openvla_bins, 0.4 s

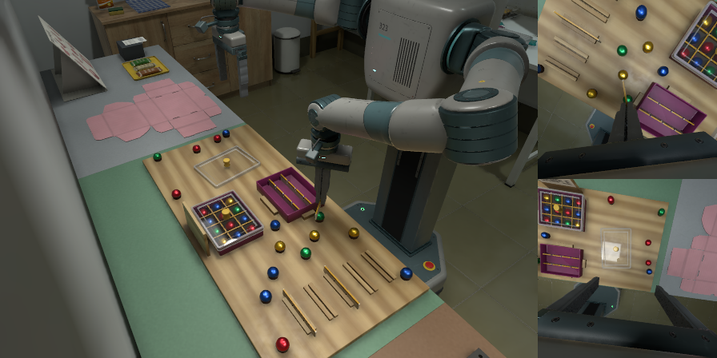R -111 -295 1174, 3 76 64, -52 -54 66, 128. L 140 50 1010, 4 77 64, -95 -18 26, 2. Base. Camera 791, -3 -77 -64

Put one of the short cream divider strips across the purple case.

128 128 128 128 128 128 255 93 100 163 131 171 165 0 128 128 128
